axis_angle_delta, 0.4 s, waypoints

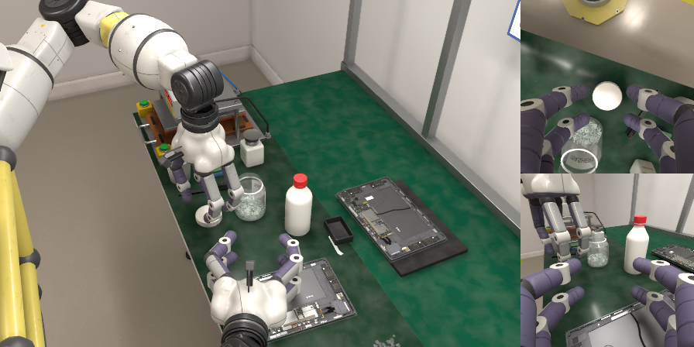R 607 71 80, 45 87 -21, 89 -46 0, 93, tips 29 -59 235, 29 59 235, -29 58 235, -29 -58 235. L 559 286 66, -1 0 -100, -30 95 0, 66, tips 30 46 234, 29 -46 234, -29 -46 234, -29 46 234. Camera 316 -658 998, 29 70 -66, 92 -38 0

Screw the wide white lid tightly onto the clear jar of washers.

right position: 0.0 0.0 0.0; gripper: 9.3; thumb: 0.0 0.0 0.1; index: 0.0 -0.1 0.0; middle: 0.0 0.0 0.0; ring: 0.0 0.0 0.0
left position: 0.1 0.0 -3.9; rotation: -0.72 -0.69 -0.08 0.1; gripper: 5.9; thumb: 0.0 -0.4 0.0; index: 0.0 0.4 0.0; middle: 0.0 0.4 0.0; ring: 0.0 -0.5 0.0
